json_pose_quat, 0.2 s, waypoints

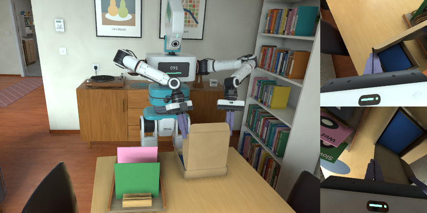R 600 -41 227, 44 15 -89, -36 93 -2, 3. L 598 187 228, 45 -14 -88, -33 -94 -2, 2. Base. Camera 1519 -357 730, -92 19 -35, 19 98 3
{"right": {"position": [0.600, -0.041, 0.227], "rotation": [0.237, -0.180, 0.954, 0.035], "gripper": 0.003}, "left": {"position": [0.598, 0.187, 0.228], "rotation": [0.030, 0.956, -0.166, 0.239], "gripper": 0.002}, "base": [0.000, 0.000, 0.000]}

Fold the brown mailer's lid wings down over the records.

{"right": {"rotation": [0.237, -0.175, 0.955, 0.034], "gripper": 0.040}, "left": {"position": [0.598, 0.186, 0.228], "rotation": [0.030, 0.957, -0.164, 0.236], "gripper": 0.040}}
